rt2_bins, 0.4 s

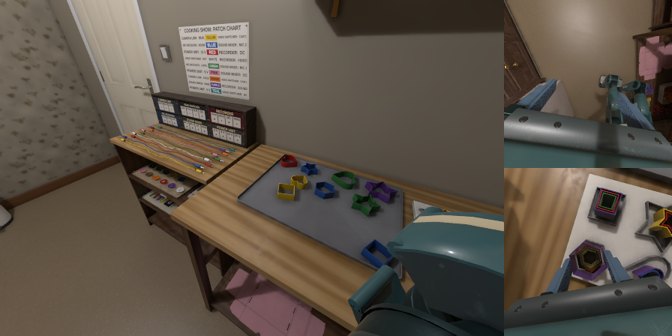R -39 -701 79, 23 31 -92, 83 -56 1, 57. L 332 434 296, 0 0 -100, 0 -100 0, 110. Base. Head -32 33. Camera 105 -47 472, 71 -44 -55, -53 -85 0

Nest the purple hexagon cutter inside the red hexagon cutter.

0 128 128 126 129 129 128 146 128 128 128 128 128 128 0 128 128 128 128 128
